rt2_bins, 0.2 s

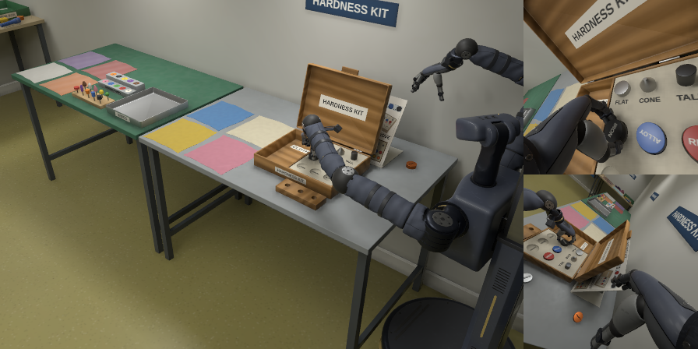R 408 -229 360, 0 0 -100, 100 0 0, 96, tips 15 -12 123, 21 106 124, 4 106 125, -13 107 122, -28 104 102. L 720 48 76, 0 0 -100, -64 77 0, 36, tips 15 -20 124, 24 -71 126, 6 -71 125, -10 -43 56, -22 -42 51. Base. Camera -400 1415 1123, 61 -58 -55, -69 -72 -1

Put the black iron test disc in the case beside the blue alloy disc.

0 128 128 128 128 128 128 0 128 128 128 128 128 128 128 128 128 128 128 128 128 128 128 127 128 125 128 128 128 198 128 128 128 128 128 128 128 128 128 128 128 128 128 128 128 128 128 128
